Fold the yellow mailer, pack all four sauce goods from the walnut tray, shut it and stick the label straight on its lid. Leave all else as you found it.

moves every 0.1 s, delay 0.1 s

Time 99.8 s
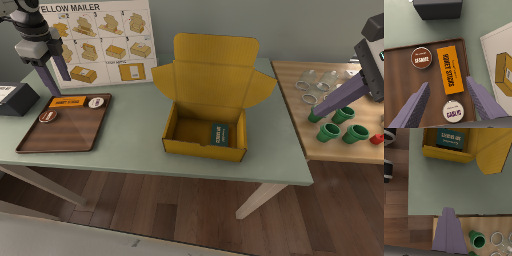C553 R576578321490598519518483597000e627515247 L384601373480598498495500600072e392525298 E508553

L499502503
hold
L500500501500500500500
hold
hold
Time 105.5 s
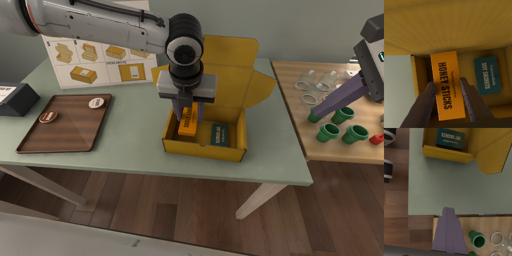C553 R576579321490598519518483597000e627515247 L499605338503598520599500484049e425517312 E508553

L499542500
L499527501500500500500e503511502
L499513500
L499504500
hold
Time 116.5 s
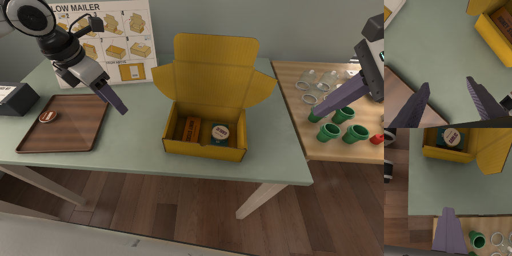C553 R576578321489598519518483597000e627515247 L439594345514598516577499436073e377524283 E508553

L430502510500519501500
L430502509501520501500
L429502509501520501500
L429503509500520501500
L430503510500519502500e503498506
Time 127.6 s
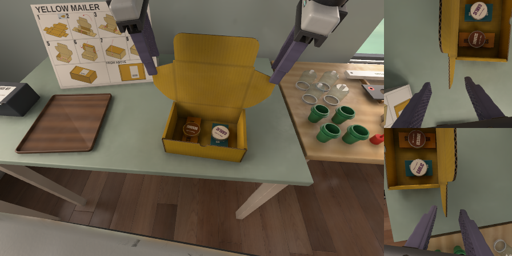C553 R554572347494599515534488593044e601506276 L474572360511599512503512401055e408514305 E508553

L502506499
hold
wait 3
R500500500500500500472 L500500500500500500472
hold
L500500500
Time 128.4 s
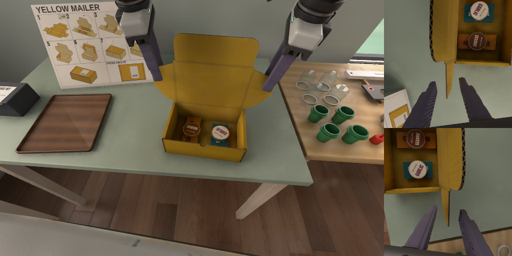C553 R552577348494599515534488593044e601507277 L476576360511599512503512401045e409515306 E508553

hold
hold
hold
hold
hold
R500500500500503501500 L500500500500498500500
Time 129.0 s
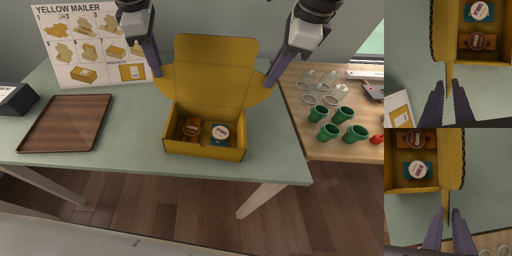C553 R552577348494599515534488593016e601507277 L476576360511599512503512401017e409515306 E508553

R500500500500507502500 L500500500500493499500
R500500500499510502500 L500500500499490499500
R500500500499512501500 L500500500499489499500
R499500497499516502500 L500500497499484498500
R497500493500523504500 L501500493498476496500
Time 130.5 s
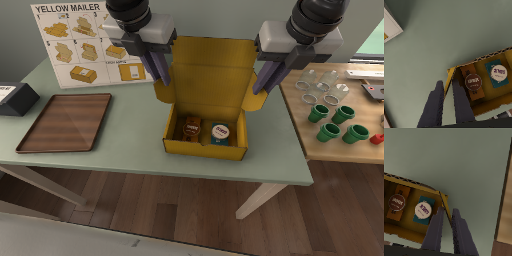C553 R544576339495596528600506495016e602498270 L481576348514596525596493473017e403511302 E508553

R487500499503529512500 L513500494500471488500
R487500500503527512500 L513500496499473487500
R492500501502517508500 L509500499499483491500
hold
R500500500
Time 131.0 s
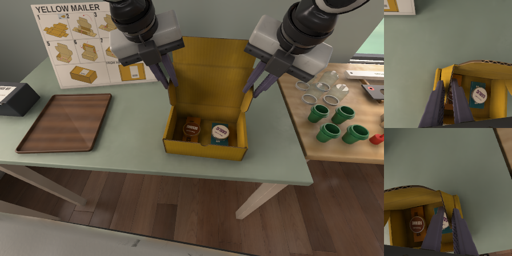C553 R538576338492593536586524456016e601495269 L486576346519593532596476515014e402511301 E508553

hold
L500500500500500500503
R498500501500504502500 L502500500499496498500
R492500503500517509500 L508501501497483492500
R488500505499527515500 L512501502495472486500
R487501505499530516500e495497501 L513501503494470485500
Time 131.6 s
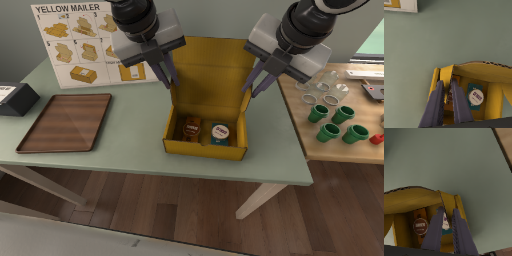C553 R537576339491593537580529447017e600494269 L488576346520593532592471525018e403511302 E508553

R490501505499525513500e494495501 L512500502495476487497
R495501502499514508500 L507501501497486492500
L502500500499495497508
hold
hold
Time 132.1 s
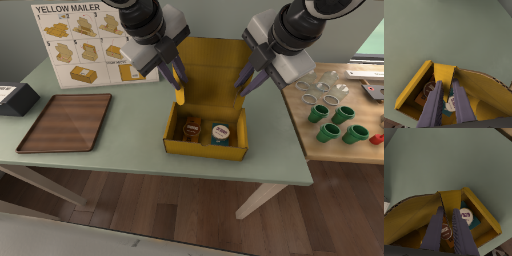C553 R533576340487591539550540424018e598493270 L492576347525591533572460557018e404512303 E508553

hold
hold
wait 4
L500501501
L500501502
hold
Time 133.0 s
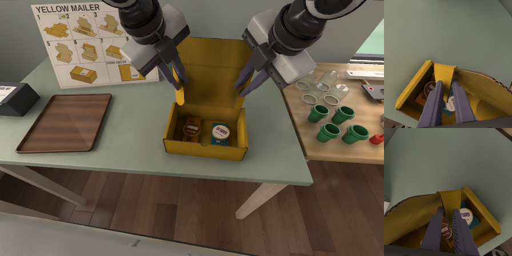C553 R533576341487591539551540424018e599493270 L492576347525591533572460557018e404512303 E508553

hold
R504501499501490495512 L496501500502511505512
R507501498501480490500 L492501499504521510500
R508501497501476488500 L491501499505524511500e497497497
R508501497502475487500 L492500499506525511500e498496497
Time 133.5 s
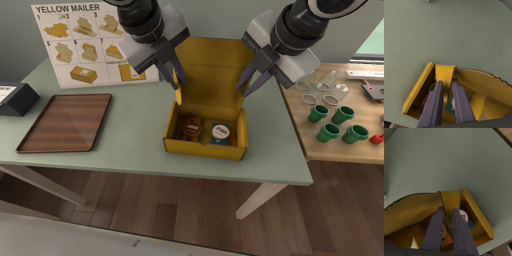C553 R535576340488592537568535435024e600495270 L490576347523592532585465539020e403512302 E508553

R507500497502474487500 L492499499506525511500e498498498
R507499497501475488500 L492499499505525511500e499499499
R508499498500475489500 L492500500504526511500e498500499
R508500498500474489500 L492500502503526511500e499501500
R508500500499474490500 L492500503502526510500e500501500
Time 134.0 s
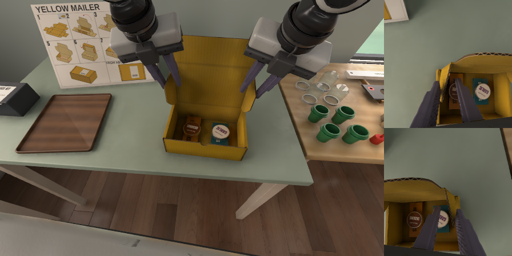C553 R539576338492594535596517477030e602496269 L485576347519593530598483491030e402511301 E508553

R509500501498474490500 L492500503501526510500
R509500501498474490500e502504502 L492500503501526510500
R508499500498473491500e502503502 L493499503501526509500
R507493500499473493500e504504499 L493494503501527507500
R506487500499473495500e506504497 L495487502501527505500
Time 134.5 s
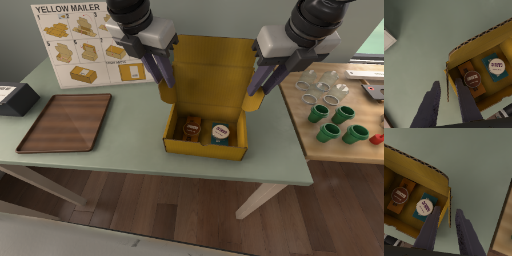C553 R543576338493596528597500526030e604499270 L481576348516596524584500445030e402512302 E508553

R504480500500472497500 L496480501501528503500
R503478500500474498500 L497478501500526502500
R502486500499484499500 L498486500500516501500
hold
R500500500500499500500 L500500500500501500500
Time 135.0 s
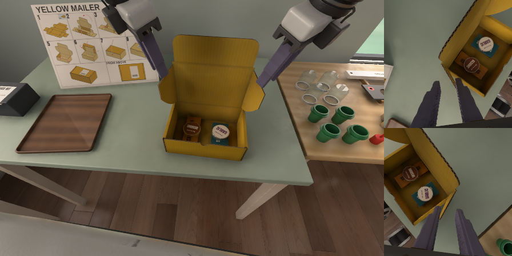C553 R545567338486596522579497562030e606501269 L480567349520596518555504417030e401512301 E508553

hold
L500500500
R501500501501498500520 L499500500500502500520
R504502502502488502500 L497502502501511498500
R507504504502477504500 L494505505501522495500
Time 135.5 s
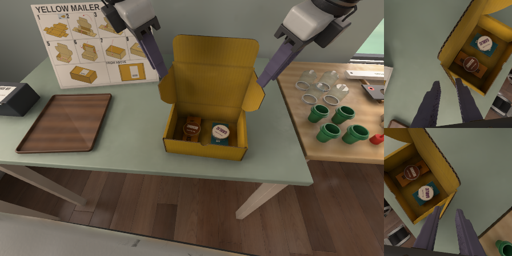C553 R545567338486596523578496563030e607501269 L479567349521596517554504416030e401512301 E508553

R509506505503472505500e515520497 L493506506502527494500
R509506504503471505500e513519497 L492505506502528494500
R509505504504471505500e509518500 L492504505502528494500
R509506504504472506500 L493507505502527494500
R506513506504477510500 L496514507501522489500
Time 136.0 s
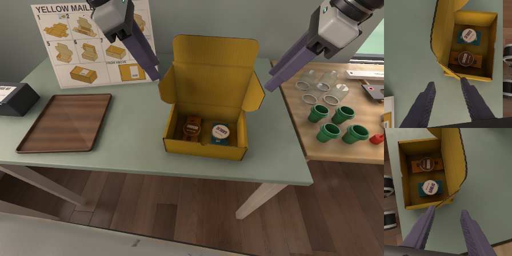C553 R550570341466593516534497594050e615514268 L475570352538593505505503400050e395522300 E508553

R501520509504484515500 L502520508500515485500
R487520510504491514500 L515519505500508486500e498517501
R474514509503497510500 L528514501500503489500
R466507507501499505500e490504512 L535507498
R464502506e486496514 L536502496500500498500
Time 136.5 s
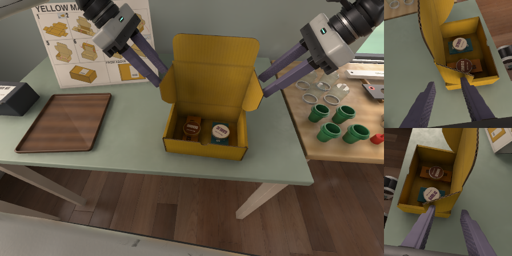C553 R546577345445583512514496599050e616524269 L481577354556583496486505401050e394530301 E508553

R463500505e484496515 L537500495
R466500505e484497514 L534500495
R478500503 L522499497
hold
hold
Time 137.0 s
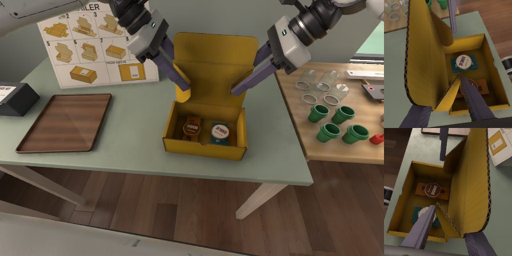C553 R529579347444582511514496599050e608523277 L498578352557582495485504401050e403529306 E508553

hold
hold
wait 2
R501500501
hold
hold
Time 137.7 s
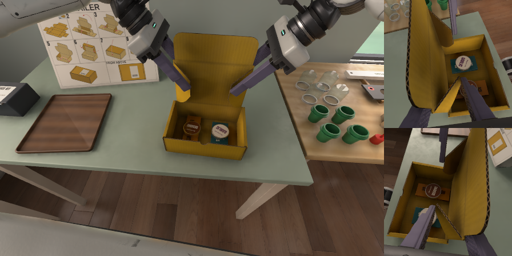C553 R529579347444582511514496599050e608523277 L498578352557582495485505401050e403530306 E508553

hold
R501500502501501500490 L500500503500500500490
R501500505501501500490 L501500506500500500490
R501499507500500501490 L501500507500500500490
R501499507 L501500505500500500490
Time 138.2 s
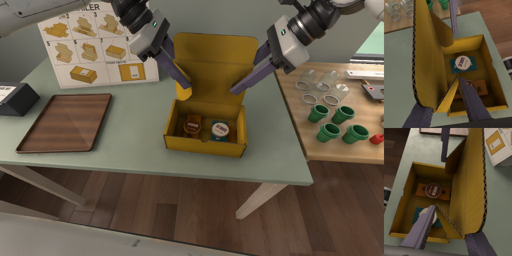C553 R529578349444582512514496599050e608524278 L498578354557582495485504401041e404530307 E508553

L501500503500500500490
R500500501501500499490 L500500501501500500490
R499500500500500499490 L500500501501499500490
R499500500500500500468 L500500500500499500490
L500500500500500500490
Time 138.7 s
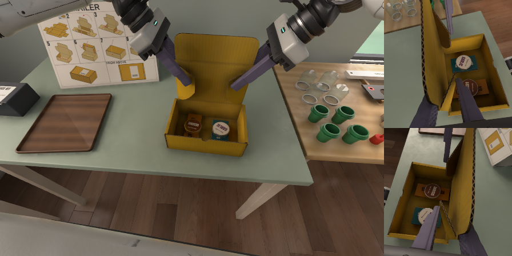C553 R530578350444582511514496599031e607524278 L499578355557582496486505401031e405530307 E508553

L500500500500500500490
hold
L501500499500500500490
L500500500500500500488
hold
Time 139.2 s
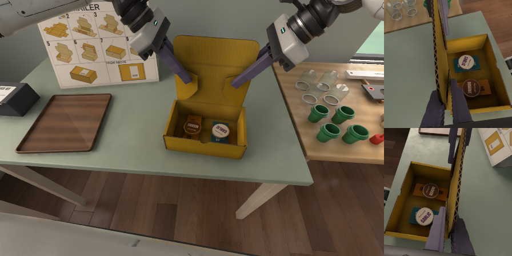C553 R529578350444582511514496599010e607524278 L498578355557582496486505401011e405530307 E508553

hold
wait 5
R501500494500501500540 L497500494500500500540
R506501488500501500540 L491501490500500500540
R525500487500500500540 L473500495500499500540
R542498491500500500540e521500480 L456501502500499500540
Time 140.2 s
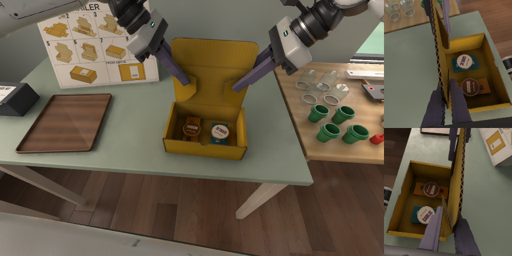C553 R534579346444582512514495599041e612524274 L493578352558582496486505401011e399531305 E508553

R545493496500501498540 L451502502500500500540
R538483501501501496535 L454505497499500500519
R519466509503502493500 L466509485
R499451518505504489500e481467509 L479514475500501501500e476502478
R483445522505505487500e468459516 L487517472
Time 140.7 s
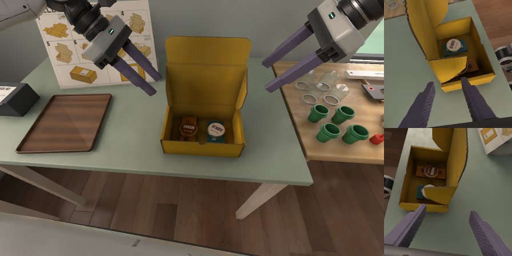C553 R548565349452586518517489598085e613516270 L473582347557582496486505401052e385533294 E508553

R475447522505505488500e461461519 L491518473499500502500
R465456521504504490500e455467520 L498521478498500504500
R455465520504503491500e448472520 L505523483498500505500
R449473519504503493500e444478519 L510523487498500505500
R449480517503502494500e443484516 L512521489498500504500
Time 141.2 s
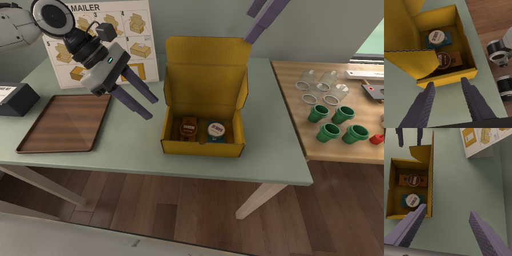C553 R530543359470592526521480596085e594501279 L472593337553585494486502401052e381534290 E508553

R452493513502501496500e451493513 L515517492499500503500
R456504508e463500510 L516514496
R473506505 L511508498
hold
R500499500501500501500 L500500500
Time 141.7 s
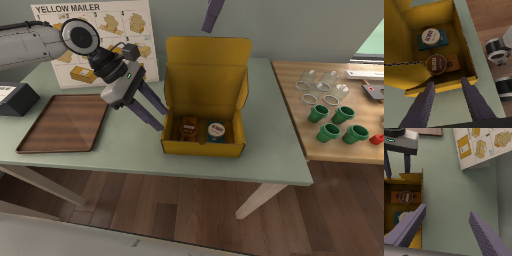C553 R510542364475592528521477595085e570498286 L479600334550587493486500401052e385536294 E508553

hold
hold
R490502499500496500500 L497505497500496500500
R482505499500492500500 L496510494500492500500
R486510499500494500500 L499513495500494500500
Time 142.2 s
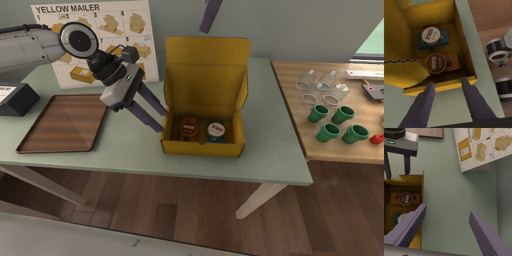C553 R507542364473592528518476596085e569498286 L478602333550587495490500401052e384536293 E508553

R495512499 L504514498
R500509491 L504510499
R500509484
R500510490497499500500
R500512500494498500500
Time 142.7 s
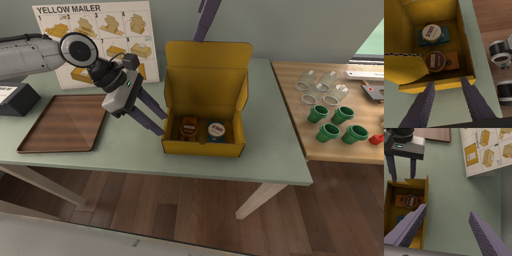C552 R505545359471592527514477596084e572500287 L478604333550586497493501400052e383537292 E508553

R500516501494498499500
R500520495495498499500
R500525492496498499500e505506502
R500529493496498499500e508506500 L504510499
R500531493497499499500
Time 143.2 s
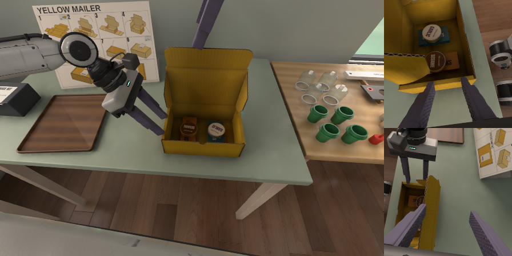C552 R504548355469594514511488599085e570502289 L478603333550586497493501400052e383537293 E508553

R500531492498499499500
R500525489498499500500
R499524489497499500500
R499525490497498500500
R499525491497498500500
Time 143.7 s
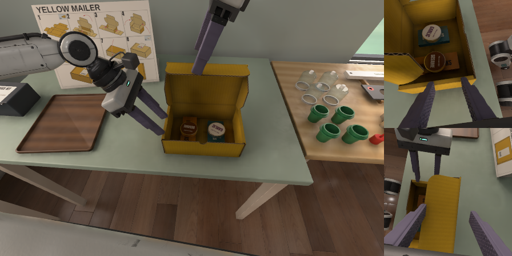C552 R503563348469595506508496600085e575507290 L478603333551586497493500400052e383537292 E508553

R500525494497499500500
R500524498497500500500e502508502
R500517500
R500507501
hold
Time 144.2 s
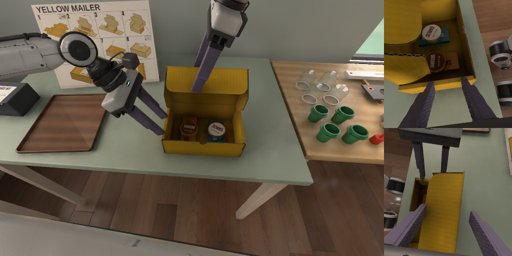C552 R503571345469595502507501600085e576511291 L478603332551586497493500400052e383537292 E508553

hold
R499504500500499500460
R498506498
R497508497
R497508497499500501500
R497508497
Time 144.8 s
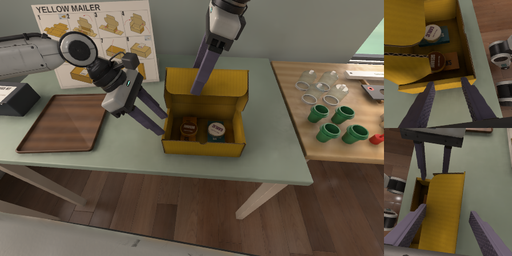C552 R502573344470595501506501600085e576511291 L478603332551586497493500400052e383537292 E508553

R497507498499499500500
R496508496
R496509495500500500500
R497514489506502500500
R499519482514505499500
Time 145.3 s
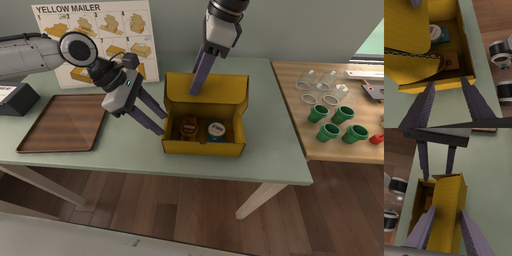C552 R501576342470595502506500600046e579511290 L478603332551586497493500400052e383537292 E508553

R500522479517506499500e525479483
R501523480517506500500
R501524483517506499500
R502526485516506499500
R502528487515505499500
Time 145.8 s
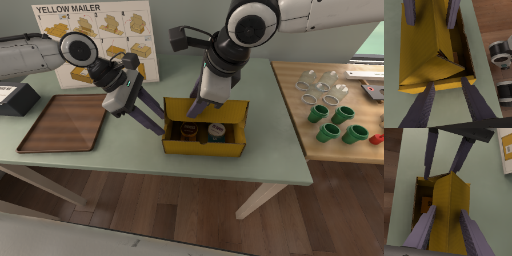C552 R500587332473589537516467593046e584500283 L479603333551586497493500400052e383537292 E508553

R502527490513505499500
R502518495507503500500
R502508499
R502502501499501500500
hold
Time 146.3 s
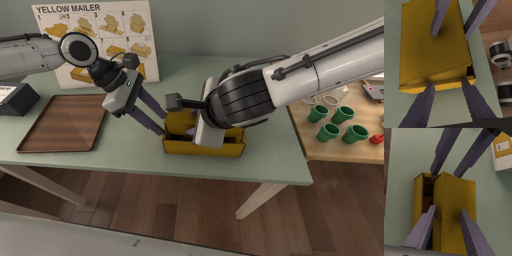C552 R500595328475582552520452585047e581500285 L479603332551586497493501400052e383537292 E508553

hold
R501504498489498500511
R500504494480495500500
R499503493477494501500
R497505492477494502500
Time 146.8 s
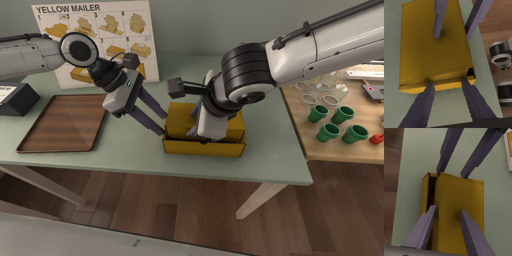C552 R500595326474590535515468593047e582500284 L479603333551586497493501400052e383537292 E508553

R497511493482495502500
R499518495487496502500
R500519497491497501500
R500515499494498501500
R500509500
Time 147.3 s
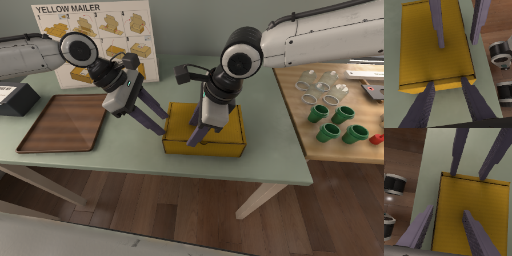C552 R500602323470595509508493599058e585512288 L479603332551586497493500400052e383537292 E508553

hold
hold
R500488500499500500460e499491497 L500487499500500501482
R500472502499500500460 L496466499501500502500
R501467510501501500460 L476459502507498502500
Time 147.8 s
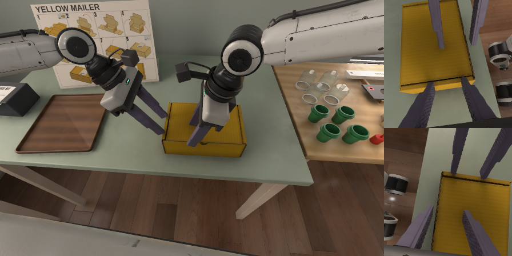C553 R500599322469595507508495600057e585512288 L478599332550586497493500400051e383536291 E508553

R504475517503501500460 L452471502512497503500
R505484523504501500473 L436485503515496504500
R506489526504501501500 L430493503516496505500
R507492526504501501500e500500500 L429495503517496505500
R507492526504502500500e498498500 L428496503517496505500
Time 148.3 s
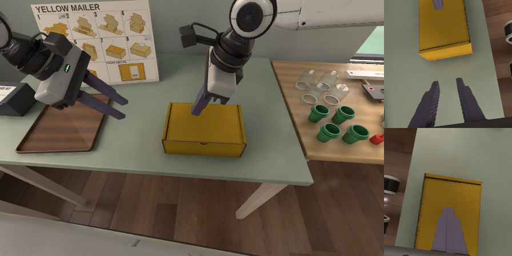C553 R503588335469594514510489599000e586509286 L445587334543587525500528404034e365535262 E508553

R506491526504502500500e497499501 L427495503517496506500
R506491526504501500500 L427495503517495506500e495510433
R506492526504501500500 L428495503518495505500e501513436
R506492525504501500500 L428496503518495505500e506513442
R505492523504502501500 L427499503517495505500e509511449
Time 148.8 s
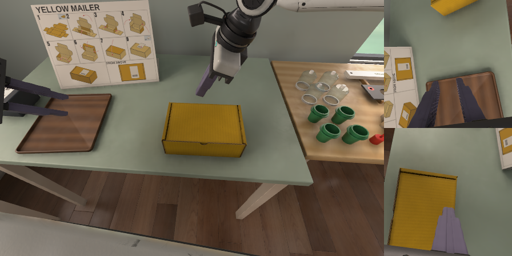C553 R506584347469593520512482598000e585509287 L410585335533578554503556417034e362540232 E508553

R505493521504502501500 L427502502517496505500e511512458
R504494518503501500500 L428506502518496506500e512516466
R503495516503500500500 L428508502518495506500e512522475
R503495515503501500500 L428510502517495505500e512529483
R504496514502501500500 L429512501517495505500e512536492
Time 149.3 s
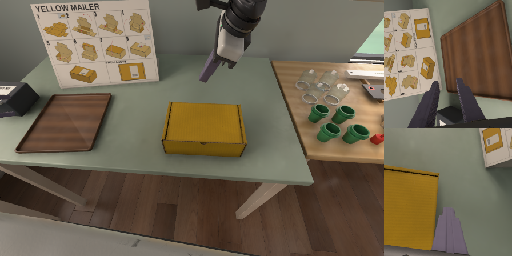C553 R508580358469591527514477596000e583510288 L370587337521558578503580440034e367548210 E508553

R503496513502501500500 L429512501517495506500e512542502
R503496513502501500500 L428512501517495506500
R504495514503501500500 L429511500517496506500
R503496513 L434511500516496505500
R502497508 L460507500510497504500
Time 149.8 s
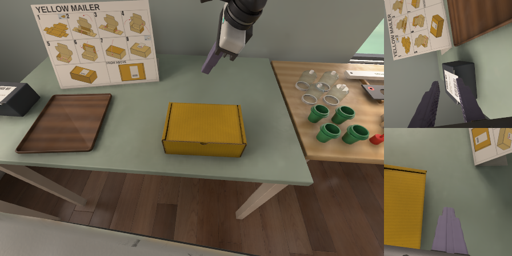C553 R510577366469590531516473595000e581511289 L328594337510528595499596472034e374574219 E508553

L486502500
L498499499500499501500
hold
L500502502
L501512510
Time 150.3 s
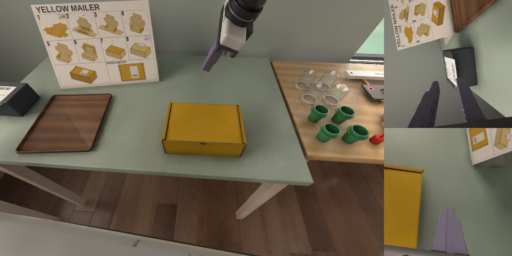C553 R511577366469590531515473595000e581511289 L325595337508526596498597475034e374576221 E508553

L502522519
L502521522
L501512521500499500500
L501505519
L502502519
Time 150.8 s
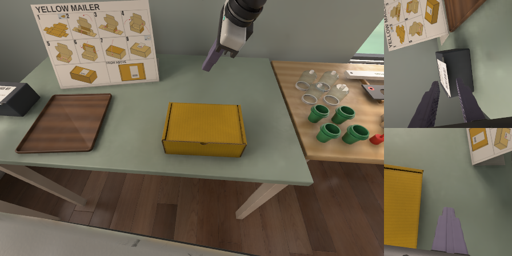C553 R511577366470590531516473595000e581511289 L326603348507525596498597475034e375579231 E508553

L501501519
L501501517
L501500510
L500500503
hold
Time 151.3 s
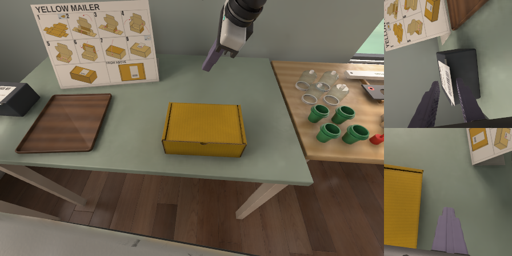C553 R511577366470590531516473595000e581511289 L326603355507526596498597475034e374579237 E508553

hold
L500501500500500500466
hold
L500500500
hold
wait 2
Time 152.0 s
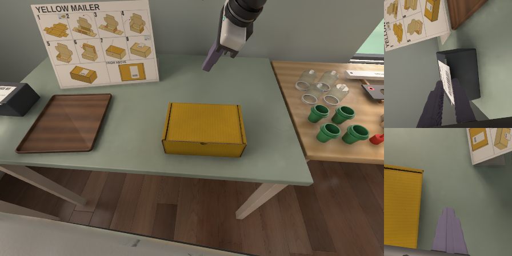C553 R511577366469590531516473595000e581511289 L326603355507525596498597475001e374579237 E508553

hold
hold
L500500499
L500491494e495492490
L499477488499501500500e494487482
L500462483e492483478
